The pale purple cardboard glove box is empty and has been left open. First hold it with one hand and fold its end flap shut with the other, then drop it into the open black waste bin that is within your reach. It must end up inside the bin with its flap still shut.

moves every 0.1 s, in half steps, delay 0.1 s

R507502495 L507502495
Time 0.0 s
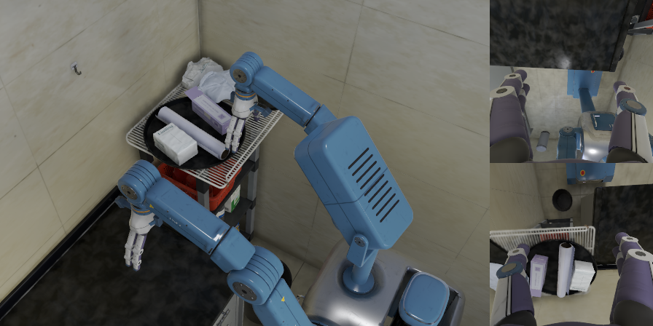C549 R508772522500600500449500414126t500425646i512574647m488574647e577744481 L451772425500600500551500586126t500575645i512426647m488426647e520744384

R507496495 L507496495
R507490495e455524527 L507490497e455524527
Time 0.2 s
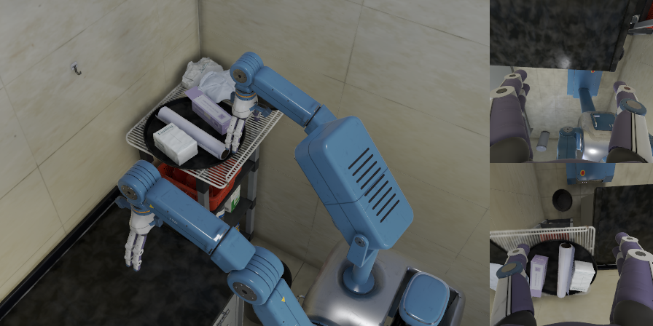C549 R509771522500600500449500414126t500425646i512574647m488574647e577744481 L451772425500600500551500586126t500575645i512426647m488426647e520744384

R507482497e456510526 L507482497e456510526
R507470497e456498526 L507470497e456498526
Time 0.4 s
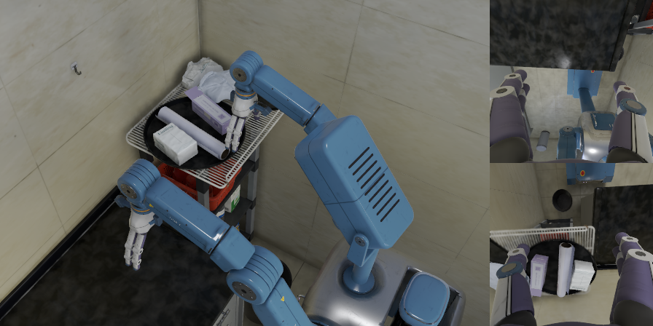C549 R508770522500600500449500414126t500425646i512574647m488574647e576744482 L451770425500600500551500586126t500575645i512426647m488426647e519744385

R509462494e455494527 L509462494e455494527
R509452494e451492528 L507452495e451492528
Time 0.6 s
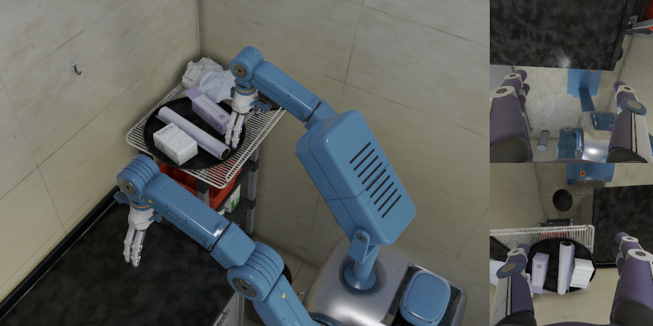C549 R509766522500600500449500414126t500425646i512574647m488574647e577740481 L451766425500600500551500586126t500575645i512426647m488426647e520740384

R507446495e446496532 L507444495e446496532
R507448495e446496532 L507448495e446496532
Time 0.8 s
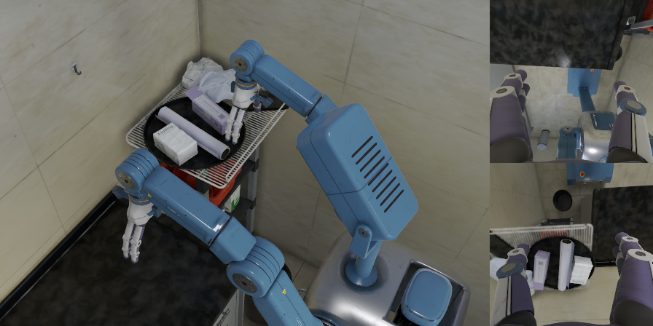C549 R509760522500600500449500414126t500425646i512574647m488574647e576736482 L451761425500600500551500586126t500575645i512426647m488426647e519735385

R507456495e451494528 L507456497e451494528
R509458494e453492527 L509458496e455492527
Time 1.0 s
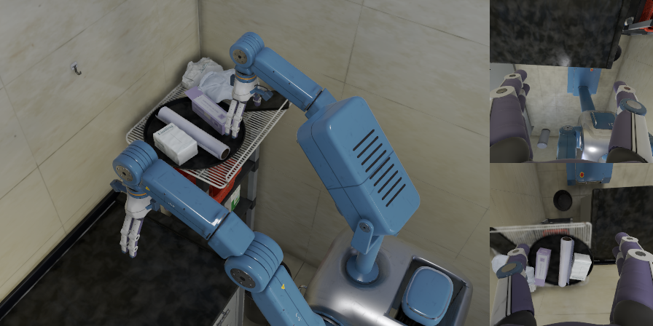C549 R508755522500600500449500414126t500425646i512574647m488574647e576731482 L451755425500600500551500586126t500575645i512426647m488426647e519731385

R509458494e453492527 L510456494e455490527
R511458496e453494527 L509458494e453492527
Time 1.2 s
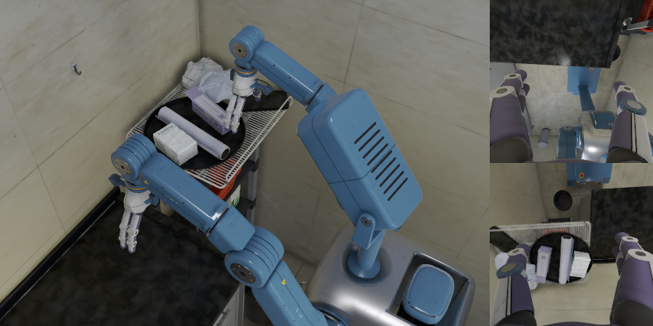C549 R508750522500600500449500414126t500425646i512574647m488574647e576726482 L451750425500600500551500586126t500575645i512426647m488426647e519726385

R509456496e453492527 L507458495e451494528
R509458494e451494528 L507458495e451494528
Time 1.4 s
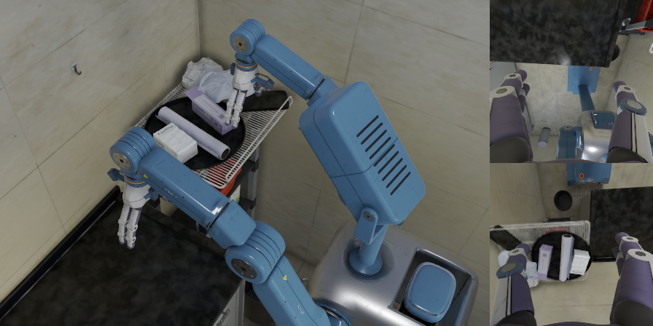C549 R509745522500600500449500414126t500425646i512574647m488574647e576722482 L451746425500600500551500586126t500575645i512426647m488426647e519721385

R507458495e451494528 L509456494e451494528
R509458494e451494528 L509458494e451492528
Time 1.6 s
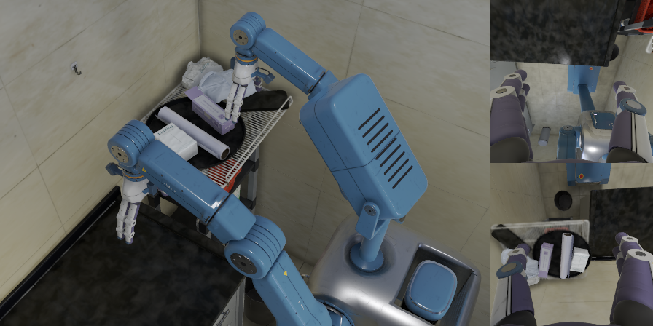C549 R508740522500600500449500414126t500425646i512574647m488574647e576717482 L451741425500600500551500586126t500575645i512426647m488426647e519717385

R509458494e451494528 L510460494e453492527
R510460494e453494527 L511460496e453494527
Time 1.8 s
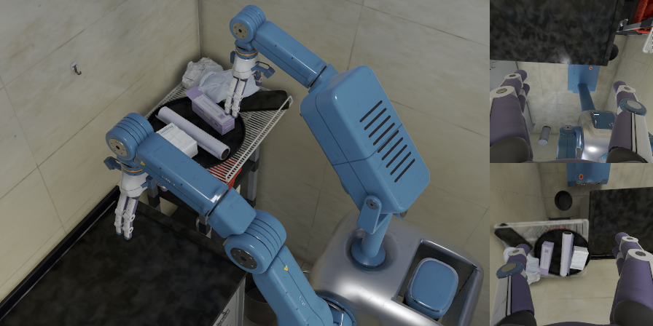C549 R508736522500600500449500414126t500425646i512574647m488574647e576712482 L451736425500600500551500586126t500575645i512426647m488426647e519712385

R509460494e451496528 L509458496e450496531
R509458496e450494531 L507458497e448496531
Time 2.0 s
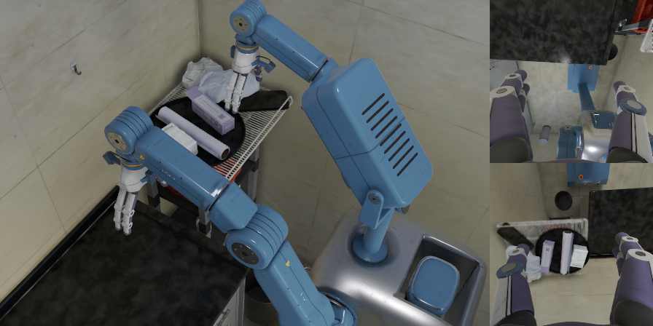C549 R508731522500600500449500414126t500425646i512574647m488574647e576707482 L451731425500600500551500586126t500575645i512426647m488426647e519707385

R509460496e452494530 L507462495e449494529
R509458494e451494528 L509458494e449492529
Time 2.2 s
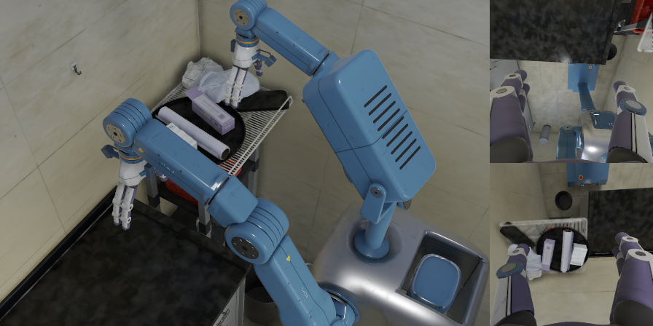C549 R508726522500600500449500414126t500425646i512574647m488574647e576703482 L451727425500600500551500586126t500575645i512426647m488426647e519702385

R509460494e449494529 L510458494e449492529
R510464494e453492527 L510462494e453490527
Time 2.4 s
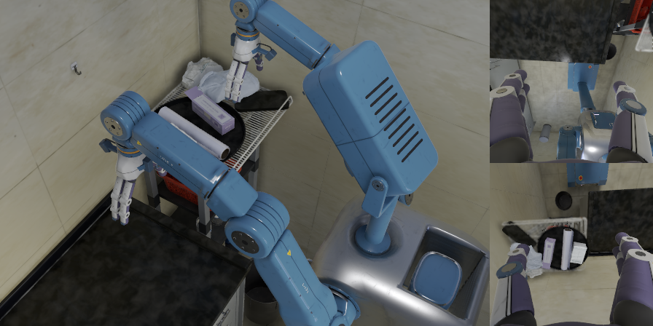C549 R508722522500600500449500414126t500425646i512574647m488574647e576698482 L451722425500600500551500586126t500575645i512426647m488426647e519697385

R510472494e456488526 L509472494e456490526
R509482494e453506527 L509482494e453506527
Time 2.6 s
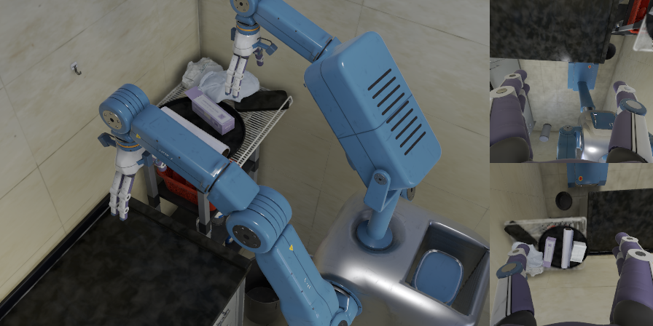C549 R508718522500600500449500414126t500425646i512574647m488574647e577692481 L451718425500600500551500586126t500575645i512426647m488426647e520692384

hold
hold
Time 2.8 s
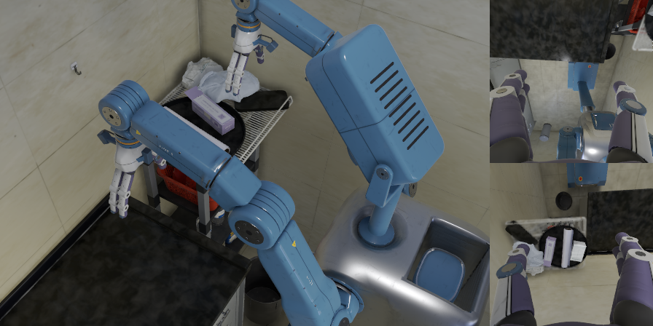C549 R509716521500600500449500414126t500425646i512574647m488574647e578688481 L452716425500600500551500586126t500575645i512426647m488426647e521688384

hold
hold
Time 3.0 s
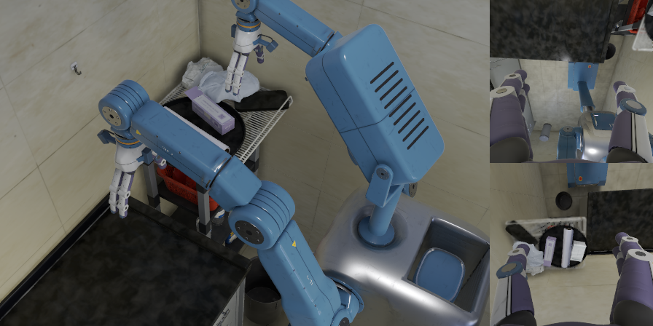C549 R509716522500600500449500414126t500425646i512574647m488574647e578688481 L451717425500600500551500586126t500575645i512426647m488426647e521688384

hold
R507510502501502504500t500504500i500496500m500496500
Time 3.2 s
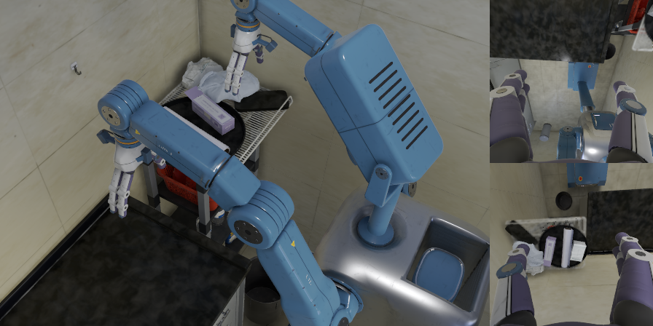C549 R508716522500600500449500414126t500425646i512574647m488574647e578688481 L451717425500600500551500586126t500575645i512426647m488426647e521688384

R503522512504502505500t500512500i500488500m500488500
R497540525505504507500
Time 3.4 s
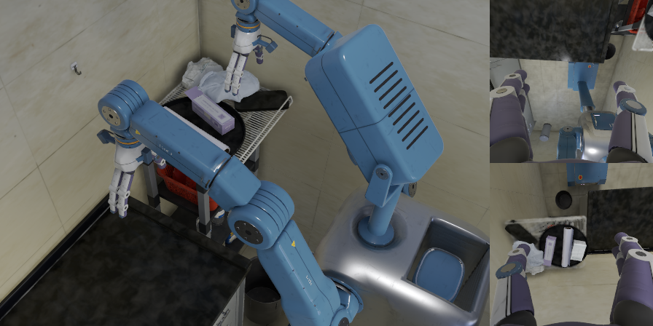C549 R508718522499600500449500414126t500428646i512571647m488571647e578688481 L451716425500600500551500586126t500575645i512426647m488426647e521688384

R491556538507506508500t500510499i500490499m500490499 L507502497
R486576553509508512500t500507499i500490499m500490499
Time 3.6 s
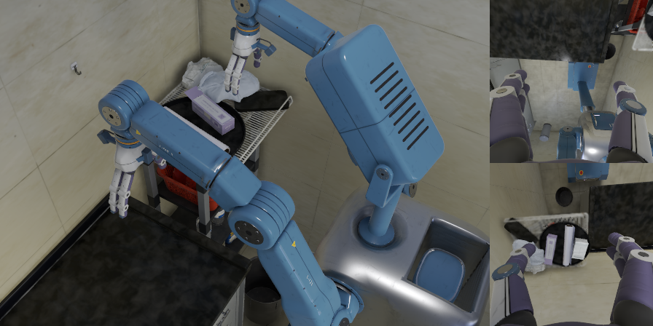C549 R507722526497600502447500415109t500436646i512562647m488562647e579688481 L451716424500600500551500586126t500575645i512426647m488426647e521688384

R481588561512510515500t500506500i500496500m500496500
R480598568513512516500t500506500i500495500m500495500
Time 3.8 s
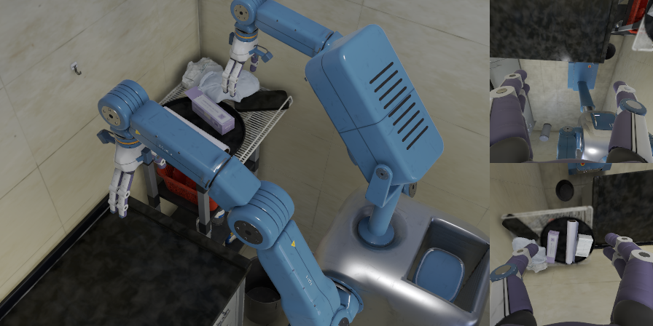C549 R505730532493600506445501416099t500441645i512557646m488557646e581687483 L451716425500600500551500586126t500575645i512426647m488426647e521688384

R479602571513512516500t500498501i500496501m500496501
R479600571515512516500t500507502i500488501m500488501
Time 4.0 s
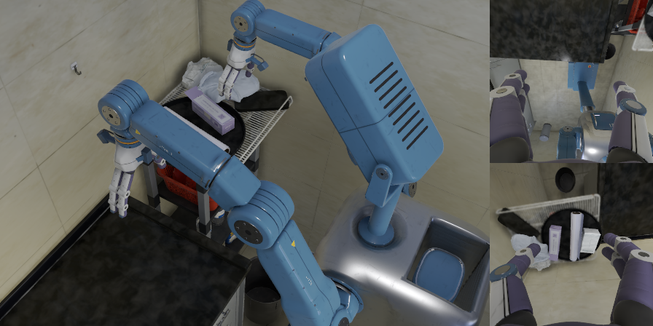C549 R502741539488599510441501419094t500444646i512555647m488555647e582688485 L451716425500600500551500586126t500575645i512426647m488426647e521688384

R477602572516512518500t500502500i500499500m500499500
R477604573516512518500t500506500i500497500m500497500
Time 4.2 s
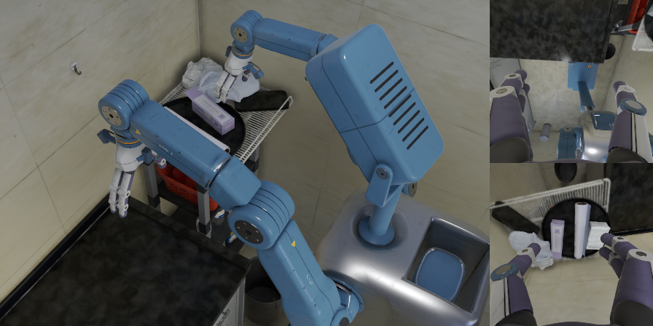C549 R499751547484597516438502421088t500445647i512549647m488549647e581689489 L451716425500600500551500586126t500575645i512426647m488426647e521688384

R477604573514512518500t500500498i500504499m500504499
R479602573513512516500t500499499
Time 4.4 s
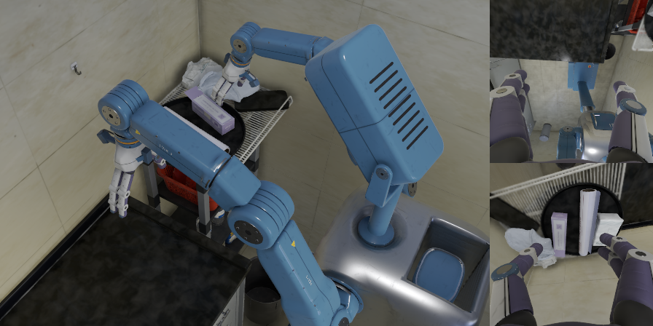C549 R495765557477595522434502425086t500447646i512550647m488550647e580694496 L451716425500600500551500586126t500575645i512426647m488426647e521688384

R482596569515512516500
R481594568515510516500
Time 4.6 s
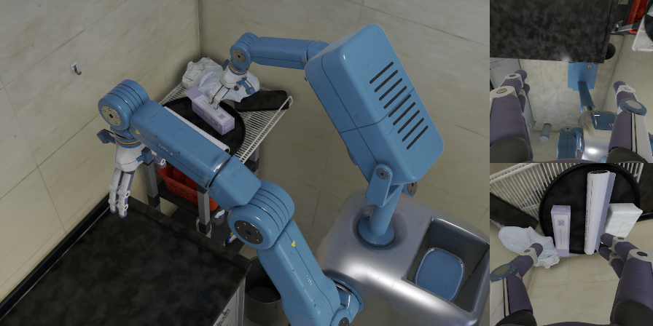C549 R493773562474593525432501427089t500446645i512552647m488552647e578696499 L451716425500600500551500586126t500575645i512426647m488426647e521688384

R484588562512510515500
R486576553511510513500
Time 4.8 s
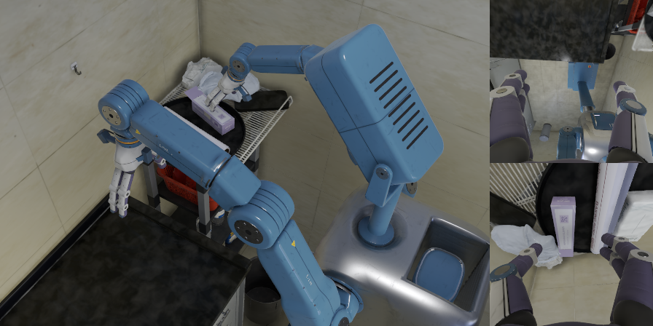C549 R490782569470591530430501429090t500446645i512553646m488553646e576700503 L451716425500600500551500586126t500575645i512426647m488426647e521688384

R491560542510508509500
R497540529507506508500
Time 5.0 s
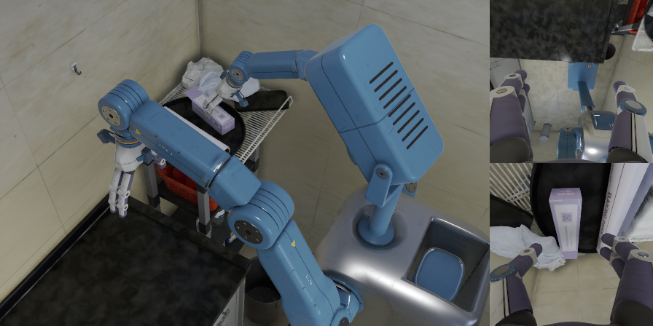C549 R488790575468588534427500431090t500446645i512553646m488553646e573705507 L451716425500600500551500586126t500575645i512426647m488426647e521688384

R501524519
R506510509503502503500
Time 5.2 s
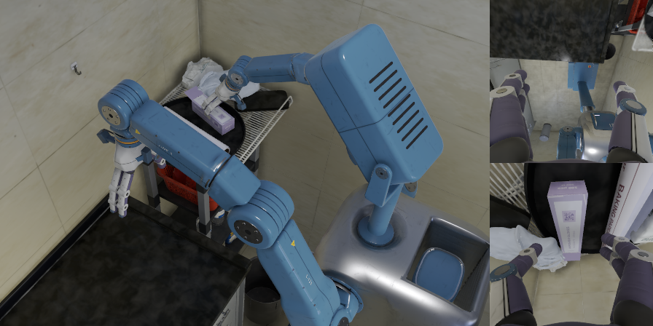C549 R487795578466587536426500432090t500446645i512553646m488553646e571709510 L451716425500600500551500586126t500575645i512426647m488426647e521688384

hold
hold
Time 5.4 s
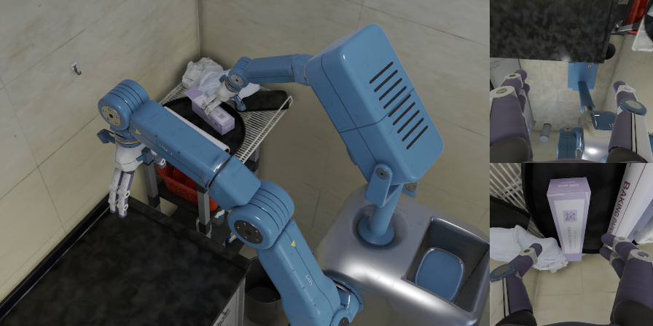C549 R487795579466587537426500433090t500446645i512553646m488553646e571709510 L451716425500600500551500586126t500575645i512426647m488426647e521688384

hold
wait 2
R509496496
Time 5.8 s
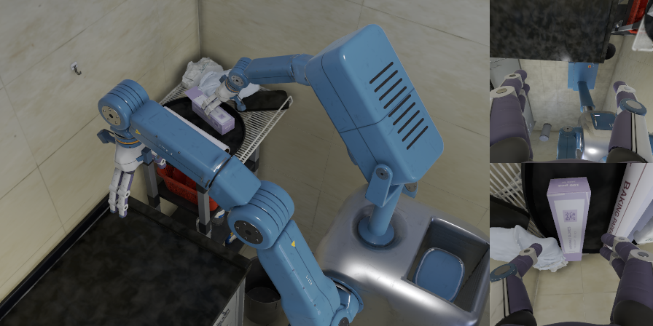C549 R487795579466586537426500432090t500446645i512553646m488553646e571709510 L451716425500600500551500586126t500575645i512426647m488426647e521688384

hold
hold
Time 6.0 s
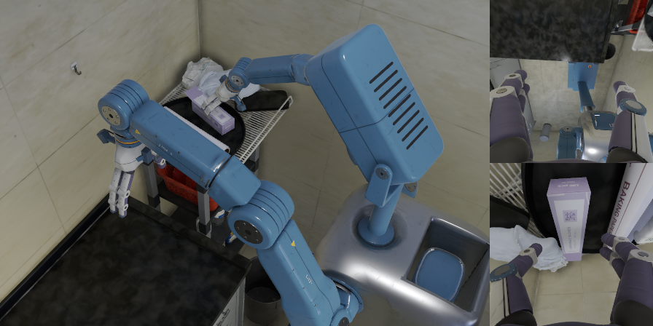C549 R487795578466586537426500432090t500446645i512553646m488553646e571709510 L451716425500600500551500586126t500575645i512426647m488426647e521688384

R508496499
hold
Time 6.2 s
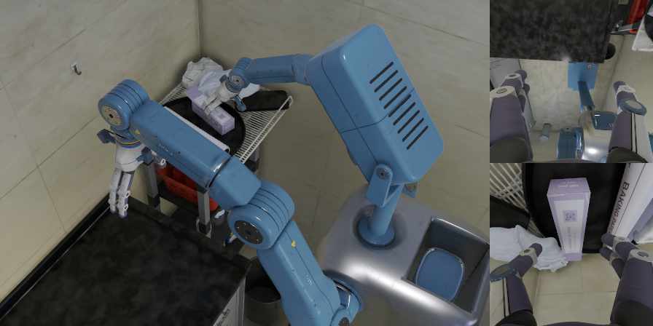C549 R487795578466586537426500432090t500446645i512553646m488553646e571709510 L451716425500600500551500586126t500575645i512426647m488426647e521688384

R506500500t500502500i500499500m500499500
R505506502t500506500i500496500m500496500
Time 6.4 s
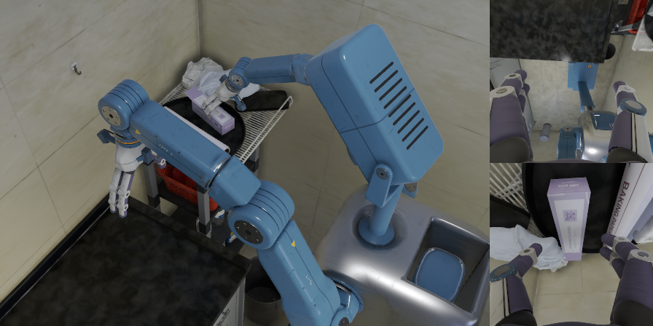C549 R487795578466586537426500433090t500446645i512553646m488553646e571709510 L451716425500600500551500586126t500575645i512426647m488426647e521688384

R502512506t500502500i500499500m500499500
R499524509502502499500t500506500i500495500m500495500
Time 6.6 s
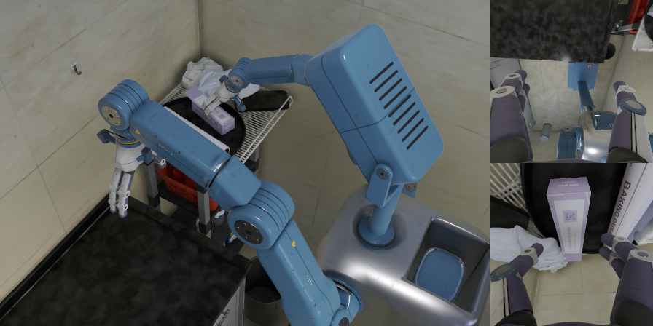C549 R487796579466586537426500432085t500449645i512551646m488551646e571710510 L451716425500600500551500586126t500575645i512426647m488426647e521688384

R496534512t500499500i500499500m500499500
R494544513
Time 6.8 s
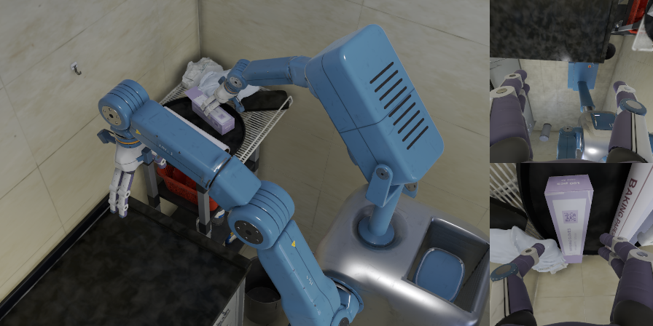C549 R486799580466586537426500433081t500451645i512549646m488549646e569711511 L451716425500600500551500586126t500575645i512426647m488426647e521688384

R496544512500502500500i500501500m500501500
R497542510
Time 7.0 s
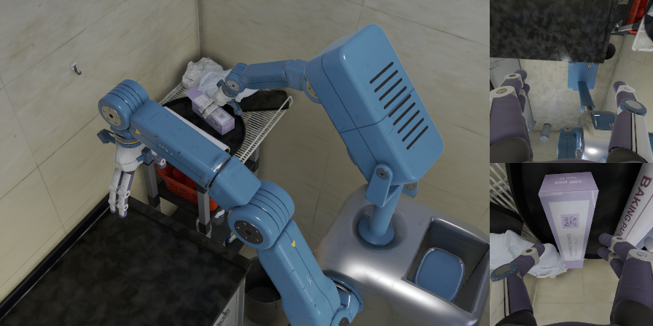C549 R484804582467587537426500433083t500449645i512549646m488549646e567715512 L451716425500600500551500586126t500575645i512426647m488426647e521688384

R500536506
R503524503
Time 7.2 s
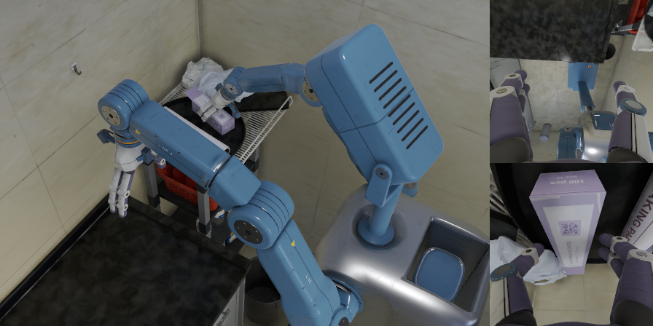C549 R483808583467587537426500433084t500449645i512549646m488549646e565719513 L451716425500600500551500586126t500575645i512426647m488426647e521688384

R507514502
R508506499
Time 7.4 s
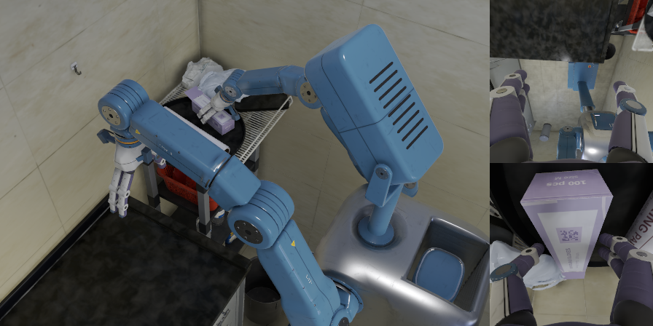C549 R483811583467587537426500433084t500449645i512550646m488550646e563721513 L451716425500600500551500586126t500575645i512426647m488426647e521688384

hold
hold
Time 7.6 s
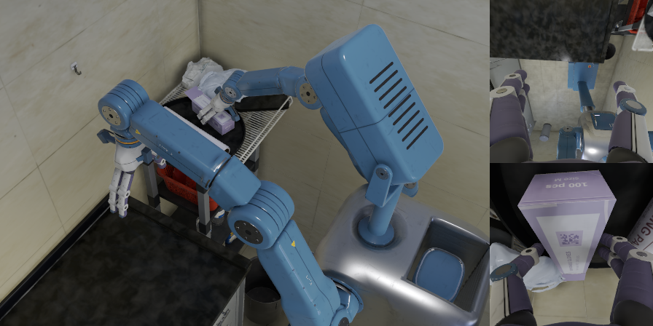C549 R483811583466587537426500433084t500449645i512550646m488550646e563722514 L451716425500600500551500586126t500575645i512426647m488426647e521688384

hold
Rt500513500i500488500m500488500
hold
Ri500488500m500488500
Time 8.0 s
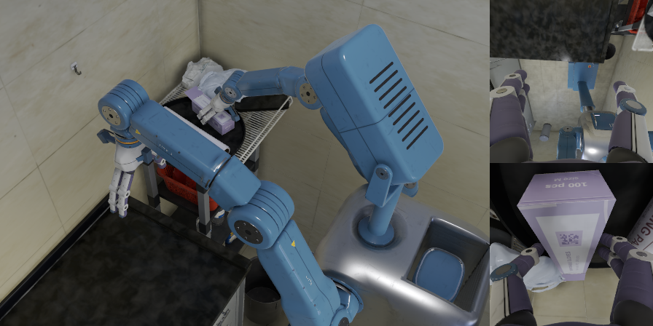C549 R483811583466587537426500433073t500455646i512545646m488545646e563722514 L451716425500600500551500586126t500575645i512426647m488426647e521688384

Rt500505500i500489500m500489500
Rt500503500i500495500m500495500
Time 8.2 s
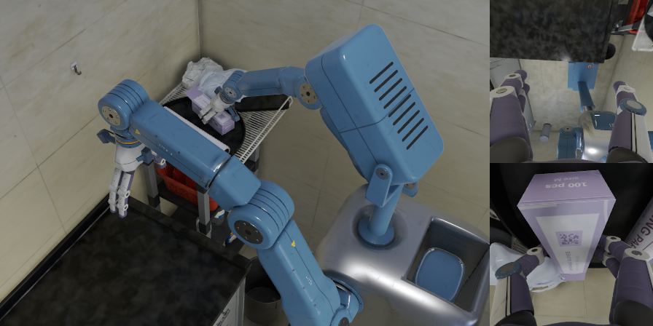C549 R483811583466587537426500433062t500460645i512539646m488539646e563722514 L451716425500600500551500586126t500575645i512426647m488426647e521688384

Rt500504500i500495500m500495500
Rt500505500i500497500m500497500
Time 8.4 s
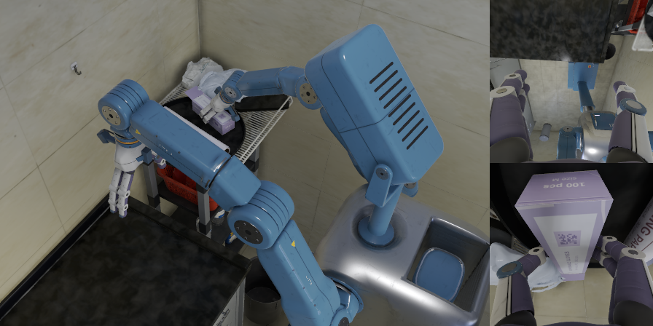C549 R483811583466587537426500433055t500462646i512534647m488534647e563722514 L451716425500600500551500586126t500575645i512426647m488426647e521688384

Rt500502500i500498500
Rt500505499i500495499m500495499
Rt500508499i500493499m500493499
Rt500508498
Rt500510498i500493499m500492499
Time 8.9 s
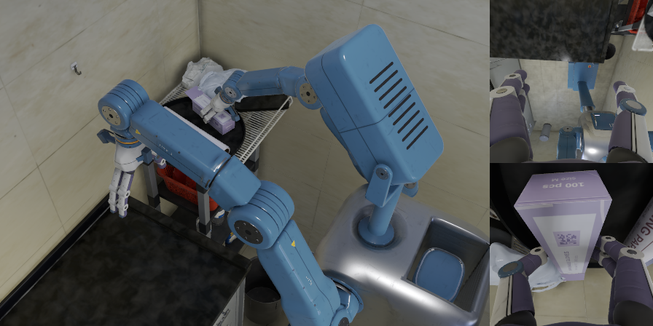C549 R483811583466587537426500433052t500463646i512533646m488533646e563722514 L451716425500600500551500586126t500575645i512426647m488426647e521688384

Ri500493499
hold
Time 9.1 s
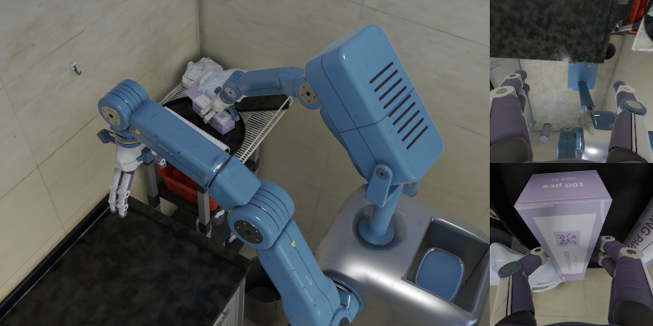C549 R483811583466587537426500433051t500464645i512532646m488532646e563722514 L451716425500600500551500586126t500575645i512426647m488426647e521688384

hold
R513490495
R520482490502504499500
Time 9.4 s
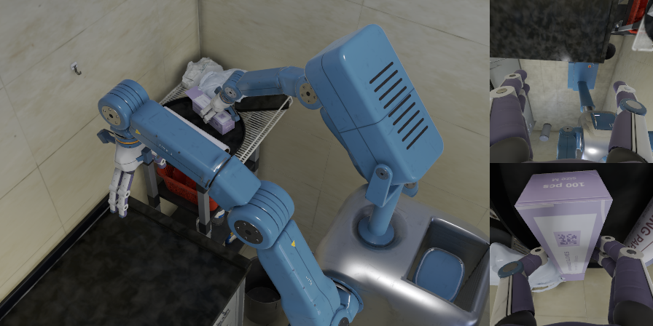C549 R483811583466587537426500433051t500464645i512532646m488532647e563722514 L451716425500600500551500586126t500575645i512426647m488426647e521688384

R528468483502506499500
R534458476500510500500
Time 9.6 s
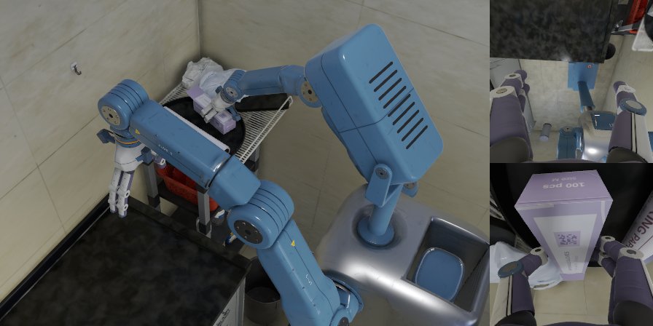C549 R484810582467586538425500434051t500464645i512532646m488532647e564720513 L451716425500600500551500586126t500575645i512426647m488426647e521688384

R542446470500512500500
R546440465499514498500
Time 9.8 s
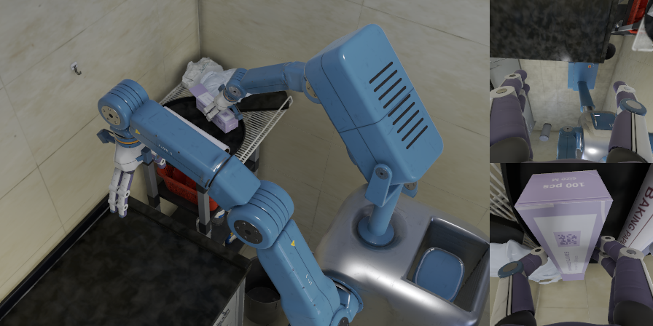C549 R488803579468586539422500437051t500464645i512532646m488532647e569712511 L451716425501600500551500586126t500575645i512426647m488426647e521688384

R547440460499520498500
R543446457499528498500
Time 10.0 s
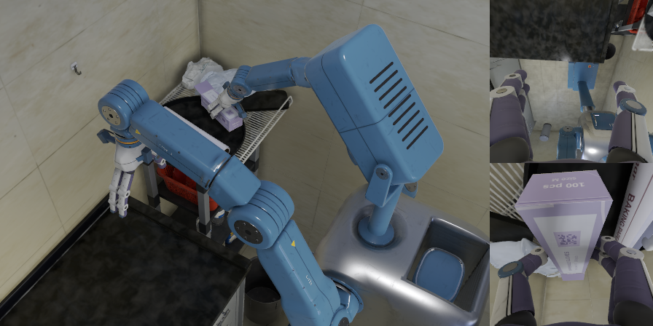C549 R491799576470587540420500440051t500464645i512532646m488532647e571709510 L451716425500600500551500586126t500575645i512426647m488426647e521688384

R537454451497540499500
R530466445493550498500
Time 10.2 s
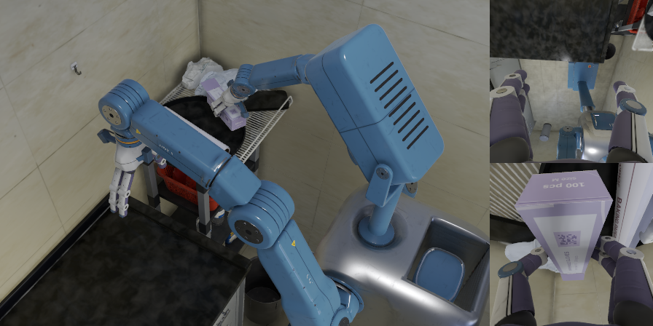C549 R495793572475587543414500449051t500464645i512532646m488532647e574703506 L451716425500600500551500586126t500575645i512426647m488426647e521688384

R523474439491562499500 L507508497502500499500
R520482436489570500500 L510516498506500498500
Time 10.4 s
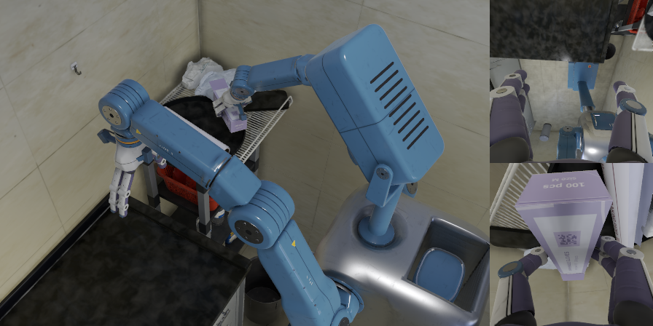C549 R497790566483588544406499467051t500464645i512532646m488532647e573700500 L451716425500600500551500586126t500575645i512426647m488426647e521688384

R518486437489574500500 L513526501509500496500
R518486437489576500500 L516534502511500496500
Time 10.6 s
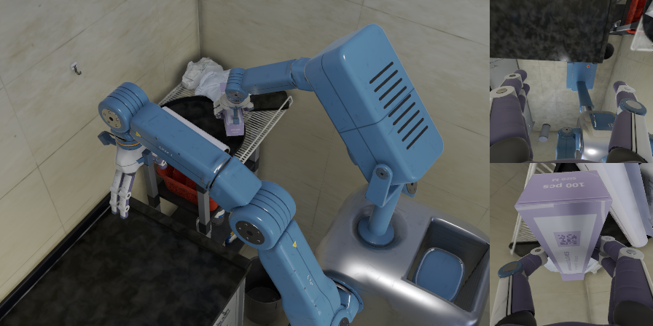C549 R499789559495590544400498492051t500464645i512532646m488532647e570698494 L452718425502600502551497586126t500575645i512426647m488426647e521688383

R518486437489576500500 L517542506512500493500
R520486436489576500500 L519550510516500492500
